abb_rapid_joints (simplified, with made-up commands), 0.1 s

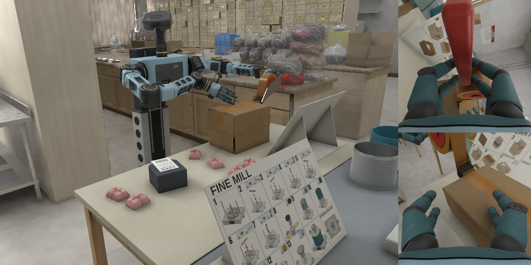R joints 75 17 -85 118 -158 64 -26, 450 149 1019, 65 61 -45, 70 -71 5, 99, tips 19 -58 131, 19 58 132, -19 55 132, -19 -58 131. L joints 127 104 -129 105 -27 22 -90, 546 425 1079, 90 -42 -12, -2 -30 95, 15, tips 19 15 130, 19 -16 130, -19 -14 129, -19 17 131. Torso joints 666. Base. Camera 1529 -1102 1396, -69 64 -33, 69 73 -3
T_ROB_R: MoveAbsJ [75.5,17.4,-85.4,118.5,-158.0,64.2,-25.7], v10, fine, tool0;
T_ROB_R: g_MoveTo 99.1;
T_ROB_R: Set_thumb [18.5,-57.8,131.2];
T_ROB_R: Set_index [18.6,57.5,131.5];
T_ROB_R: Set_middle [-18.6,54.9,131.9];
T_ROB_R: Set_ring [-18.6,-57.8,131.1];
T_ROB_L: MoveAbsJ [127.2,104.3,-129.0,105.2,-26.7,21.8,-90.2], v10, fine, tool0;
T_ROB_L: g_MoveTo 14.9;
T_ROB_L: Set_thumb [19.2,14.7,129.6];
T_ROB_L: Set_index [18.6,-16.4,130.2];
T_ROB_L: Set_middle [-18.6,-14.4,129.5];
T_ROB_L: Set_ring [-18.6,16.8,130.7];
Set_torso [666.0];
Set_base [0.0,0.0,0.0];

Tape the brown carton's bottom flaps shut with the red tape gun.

T_ROB_R: MoveAbsJ [74.4,17.7,-85.2,117.3,-157.1,61.4,-25.4], v50, fine, tool0;
T_ROB_R: g_MoveTo 99.5;
T_ROB_R: Set_thumb [18.5,-58.0,131.2];
T_ROB_R: Set_index [18.6,57.8,131.4];
T_ROB_R: Set_middle [-18.6,32.6,133.9];
T_ROB_R: Set_ring [-18.6,-57.9,131.0];
T_ROB_L: MoveAbsJ [126.9,103.0,-129.6,98.5,-20.7,27.1,-97.6], v300, fine, tool0;
T_ROB_L: g_MoveTo 0.2;
T_ROB_L: Set_thumb [18.8,-12.5,114.2];
T_ROB_L: Set_index [18.6,23.4,103.7];
T_ROB_L: Set_middle [-18.6,23.3,103.8];
T_ROB_L: Set_ring [-18.6,-23.7,103.4];
Set_torso [664.6];
Set_base [0.0,-0.3,-0.1];
